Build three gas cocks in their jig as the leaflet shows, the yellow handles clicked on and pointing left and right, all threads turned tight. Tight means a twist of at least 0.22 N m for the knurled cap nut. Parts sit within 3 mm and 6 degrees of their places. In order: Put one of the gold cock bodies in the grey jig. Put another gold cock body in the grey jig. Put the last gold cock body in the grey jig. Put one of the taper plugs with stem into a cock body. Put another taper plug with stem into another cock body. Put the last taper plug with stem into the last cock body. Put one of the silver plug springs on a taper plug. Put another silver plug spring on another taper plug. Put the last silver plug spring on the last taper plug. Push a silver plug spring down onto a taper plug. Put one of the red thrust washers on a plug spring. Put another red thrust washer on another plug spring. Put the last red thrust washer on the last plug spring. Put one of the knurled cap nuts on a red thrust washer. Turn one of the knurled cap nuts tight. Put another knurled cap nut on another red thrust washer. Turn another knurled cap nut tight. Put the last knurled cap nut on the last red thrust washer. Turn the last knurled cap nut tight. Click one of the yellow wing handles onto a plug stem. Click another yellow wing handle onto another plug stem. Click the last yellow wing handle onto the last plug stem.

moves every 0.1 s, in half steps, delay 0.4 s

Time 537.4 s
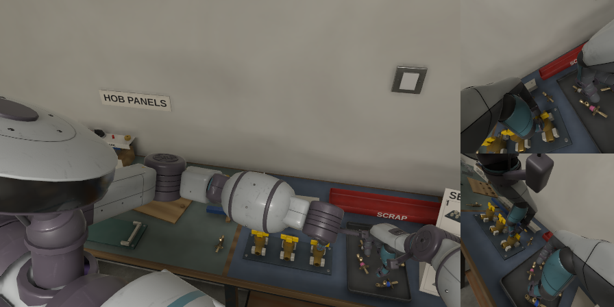C536 R597720416492599509482490598028t521524653i522591655m509554593e600622284 L561722437501600505488505401000t523457653i525428655m509445579e452669452

L500508500t504472489i504527488m500500501
L502512501t506458479i507540478
L501516503t507457478i508541477
L499520502t507457478i508542477
L499524502m500500499
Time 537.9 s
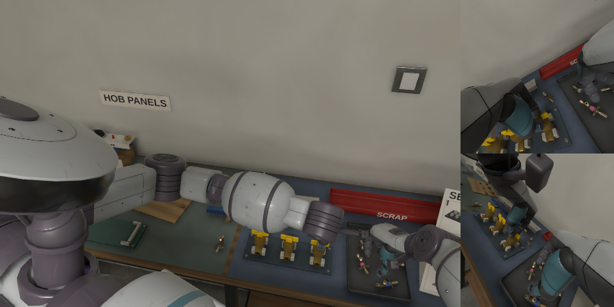C536 R597720416492599509482490598028t521524653i522591655m509554593e600622284 L561722437501600505488505401000t523457653i525428655m509445579e452669452

L499526502
L501526503t506458479i509542476
L501526503
hold
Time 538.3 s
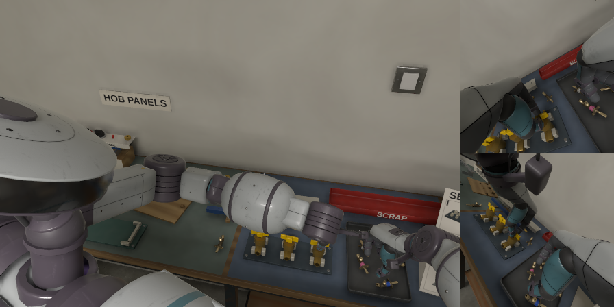C536 R597720416493599509482490598028t521524653i522591655m509554593e600622284 L561723437502600505488505401000t522455652i524429654m509445580e452670452

hold
Rt500498500i500502500 L501516503t503478492i504523491
L498506504t501500500i500501500
L500506504t500501500i500499500
L501506503
Lt500499499
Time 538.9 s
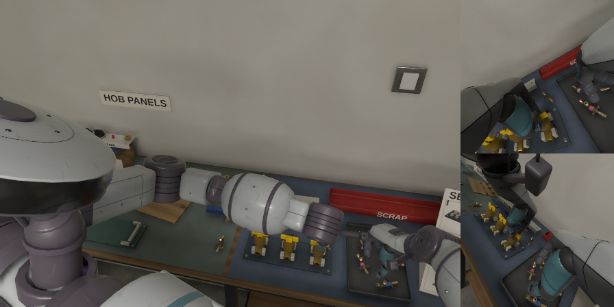C536 R596720416493599509482490598028t521524653i522591655m509554593e600622284 L562723437502600505488505401000t521455652i524428654m509445579e452670451

L498496499t500500499i500499500
L497474501t500504500i499495500m500500501e501482507
L493448501t501509500i499490499m500500502e499470513
L472424504500504500500t501513501i498487500m500501509e482458529
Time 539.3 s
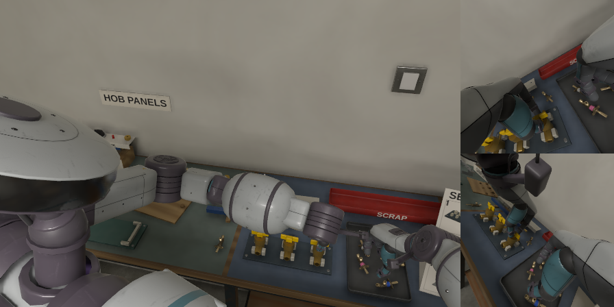C536 R597720416492599509482490598031t521523653i522593655m509554593e600622284 L562723437501600505488505401002t521458653i524427655m509445579e452670452

R501500498 L442422504497508501500t501512501i499488500m500501506e459428552
R502480490 L409440510497512501500t500511501i498489501m499500508e432408571
R507454483 L391460514497514501500i499493500m499500507e405428567
R514432471 L378478513497514503500e389466554
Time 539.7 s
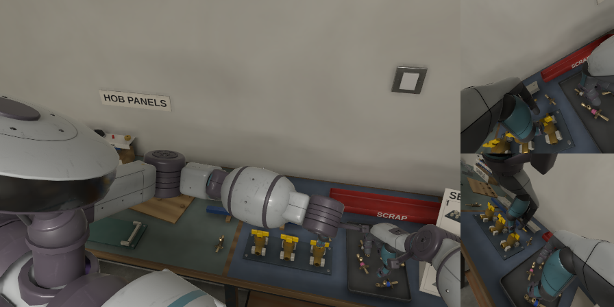C536 R597720416492599509482490598031t521523653i522593655m509554593e600622284 L561716437502600505488505401011t521464652i523420654m509445580e452667453

R521416465 L379480511497514503500m500500503e384482545
R518422466 L379480511497516503500m500500502e378484539
R515442474 L379482511496516505500e374484533
R510464487 L380480513497514503500e371480525
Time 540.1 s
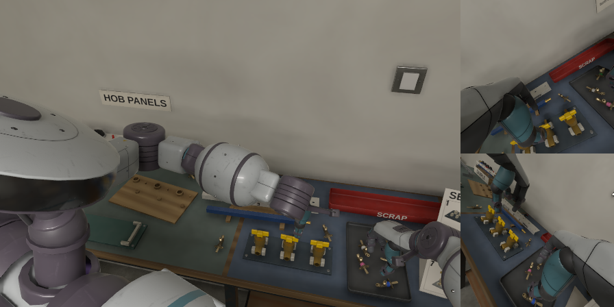C536 R598714414493599509482490598031t521523653i522593655m509554593e600621281 L542704439502600504479505402030t521476653i522407655m508446590e438652465

R505482493 L380482513497514503500e367478519
L380482513497516503500e362474510
L380480513497516503500e357472502
R500500500 L380478513497514503500e350470492
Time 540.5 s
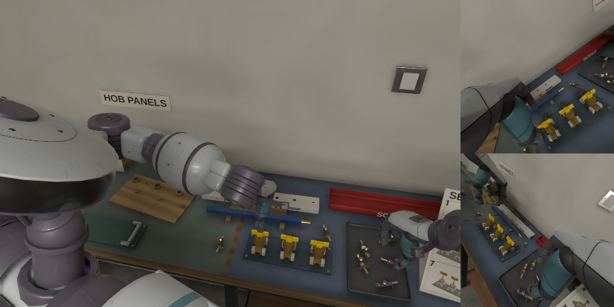C536 R602699408493599510482489598031t521523653i522593655m509554593e598618271 L517699441502600503469503405031t521477653i521406655m508446593e413649473

L383480512497514503500e350470482
L401484509498512504500e372474475
L426488506499510502500e400492474
L456494506499506502500e437500481
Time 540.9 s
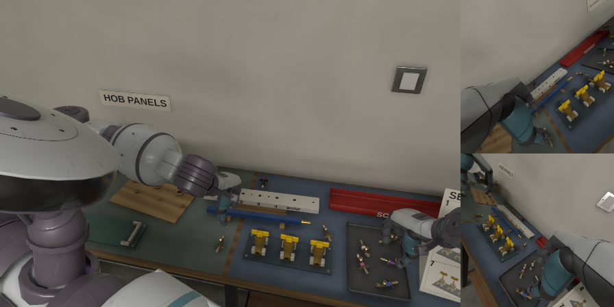C536 R602697407492599509482490598031t521523653i522593655m509554593e597617269 L492695444501600501458502409031t521477653i521406655m508446593e384643476

L479500504
L494498504
hold
hold
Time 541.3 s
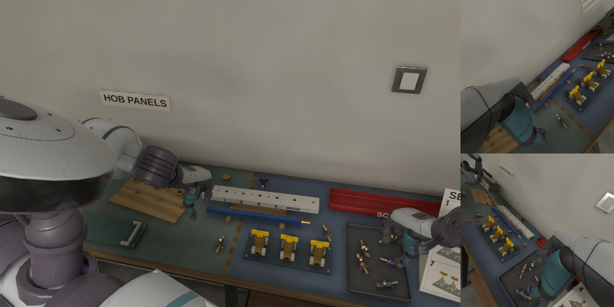C536 R602697407492599509482490598031t521523653i522593655m509554593e597617269 L473692445501600501451501413031t521477653i521406655m508446593e357639471

hold
hold
hold
hold
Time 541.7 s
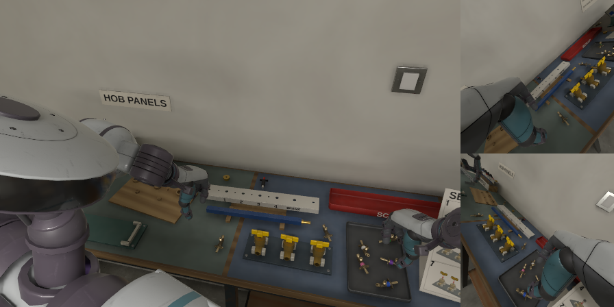C536 R602698407492599509482490598031t521523653i522593655m509554593e597617270 L472692445500600500451500413031t521477653i521406655m508446593e353639470

hold
hold
hold
hold
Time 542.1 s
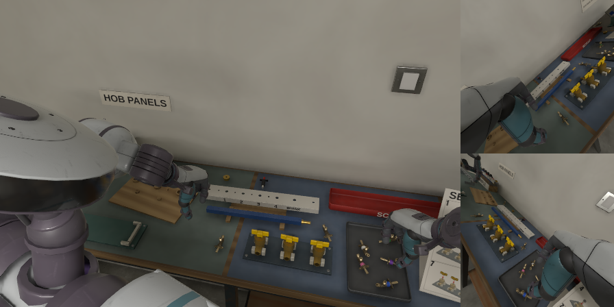C536 R602697407492599509482490598031t521523653i522593655m509554593e597617270 L471692445500600500451500413031t521477653i521406655m508446593e353639470

hold
hold
hold
hold
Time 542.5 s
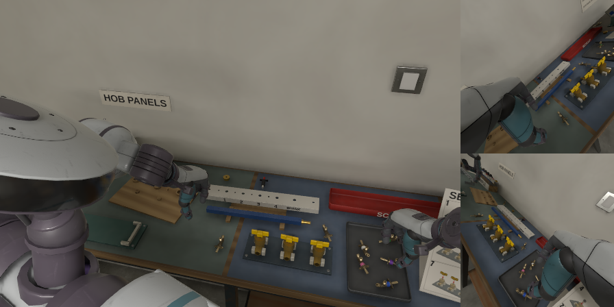C536 R602697407492599509482490598031t521523653i522593655m509554593e597617270 L471692445500600500451500413031t521477653i521406655m508446593e353639470

done
